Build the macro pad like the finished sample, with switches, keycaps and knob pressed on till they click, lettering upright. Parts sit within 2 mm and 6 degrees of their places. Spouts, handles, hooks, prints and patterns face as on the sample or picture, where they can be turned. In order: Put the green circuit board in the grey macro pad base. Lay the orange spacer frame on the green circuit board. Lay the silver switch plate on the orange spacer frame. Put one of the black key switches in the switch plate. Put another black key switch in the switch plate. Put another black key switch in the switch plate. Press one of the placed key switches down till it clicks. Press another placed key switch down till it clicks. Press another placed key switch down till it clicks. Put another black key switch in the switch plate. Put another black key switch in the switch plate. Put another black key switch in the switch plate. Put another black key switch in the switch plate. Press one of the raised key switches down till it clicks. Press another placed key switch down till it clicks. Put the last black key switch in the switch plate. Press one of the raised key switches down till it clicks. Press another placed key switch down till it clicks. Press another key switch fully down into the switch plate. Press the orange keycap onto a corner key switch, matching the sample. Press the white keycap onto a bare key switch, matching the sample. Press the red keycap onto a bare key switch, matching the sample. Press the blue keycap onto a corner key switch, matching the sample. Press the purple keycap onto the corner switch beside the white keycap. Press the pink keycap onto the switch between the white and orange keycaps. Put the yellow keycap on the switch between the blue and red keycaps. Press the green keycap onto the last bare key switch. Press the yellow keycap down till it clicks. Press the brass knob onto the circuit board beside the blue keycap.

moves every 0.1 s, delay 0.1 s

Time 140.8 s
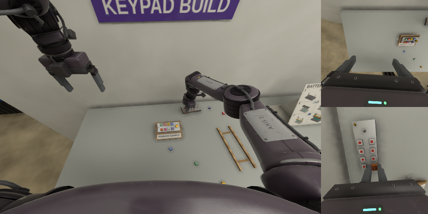C552 R552667375500600500520500402017e568568308 L434570324500600500600500501110e402496255 E500551

R500505497
R500507497
R500510497
R501512497
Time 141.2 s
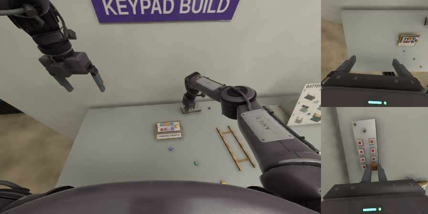C552 R552668376500600501520500402017e567569309 L434570325500600500600500501110e402496256 E500551

R501513497
R501511497
R501504497
R501497497
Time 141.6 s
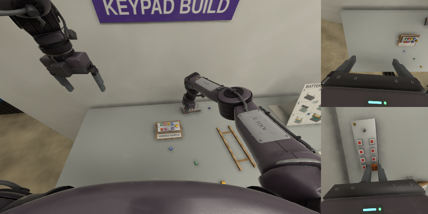C552 R552668377500600500520500402017e565570309 L434570325500600500600500501110e402496257 E500551

R501495497
hold
hold
hold
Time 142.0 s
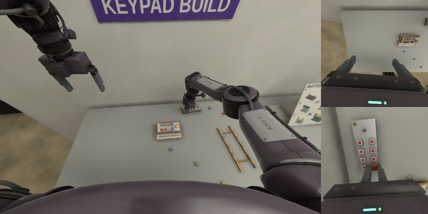C552 R551668375500600500520500402017e568568308 L433570324500600499600500501110e401496254 E500551

hold
hold
R500498497
R500498497500500499510
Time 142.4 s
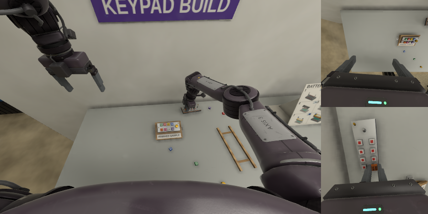C552 R551668375500600500520500402017e568568308 L434570324500600500600500501110e401496255 E500551

R500498497500500500506
hold
hold
hold
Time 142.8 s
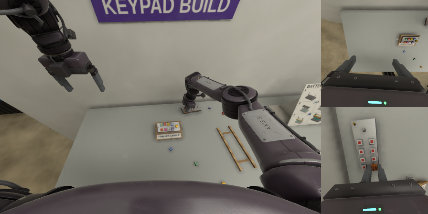C552 R551668375500600500520500402024e567568308 L434570324500600500600500501110e401496255 E500551

hold
R501498497500499499500
R501490497500496500500
R503482494500493500507
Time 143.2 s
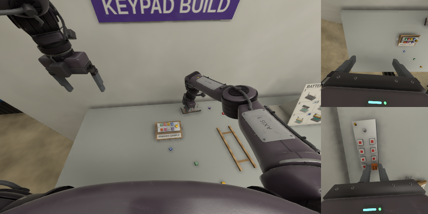C552 R551667375500600500522500402023e567568308 L434570324500600500600500501110e402496255 E500551

R510485481500489500500
R516491467500487500500
R521494459500485500500
R523497454500484500500
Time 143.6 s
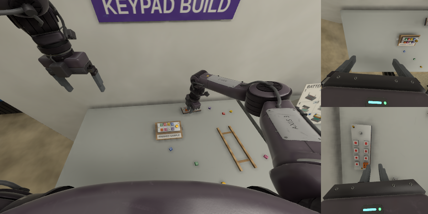C552 R556661366501600500538500408027e584562306 L434570324500600500600500501110e402496255 E500551

R523499452500483501500
R523500451499483501500
R523500453499484500500
R523500453500484500500
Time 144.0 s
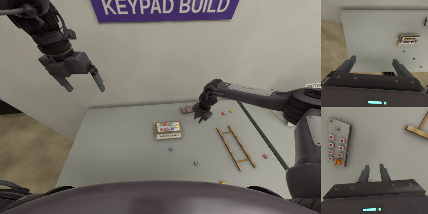C552 R567661346500600500561500420030e605558294 L433570324500600500600500501110e401496255 E500551

R523499453500483500500
R523499452499483500500
R523500453499484500500
R524500453500484500500
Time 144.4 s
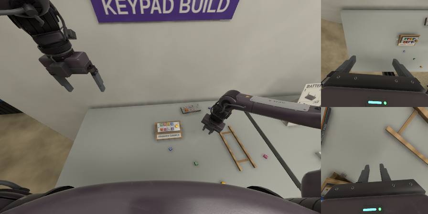C552 R577661325500600500579500439030e620556279 L433570325500600500600500501110e401496255 E500551

R523499453500483500500
R523499453499483500500
R523500453499484500500
R523500453500484500500
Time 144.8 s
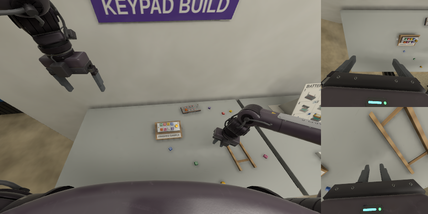C552 R588661305500600500592500461030e630555259 L433570325500600500600500501110e401496256 E500551

R523500453500483500500
R523499453500483500500e502500442
R523499453500483500500e496500439
R523499453500483500500e491498438
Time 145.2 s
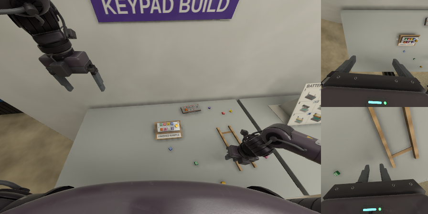C552 R599660284500600500599500485030e634554233 L433570325500600499600500501110e401496256 E500551

R523500453500484500500e486495441
R523501453500484499500e482491446
R522504454500483499500e480489453
R521509457500483500500e481488464
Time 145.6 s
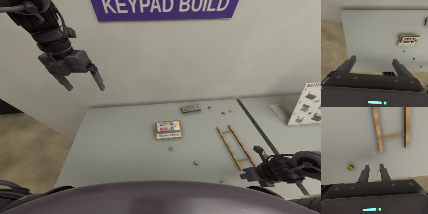C552 R608660267500600500600500507030e628551206 L433569325500600500600500501110e402496256 E500551

R516518468500486500500e491494484
R508526484500489500500e503502504
R503525495500493500500
R501519499
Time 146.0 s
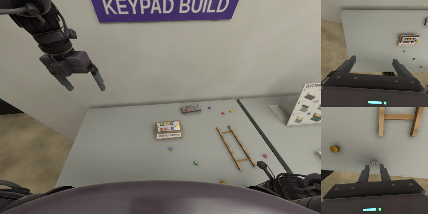C552 R616670254500600500596500530030e624549198 L433570326500600500600500501110e402496257 E500551

R499510499e507500512
R499503498
hold
hold
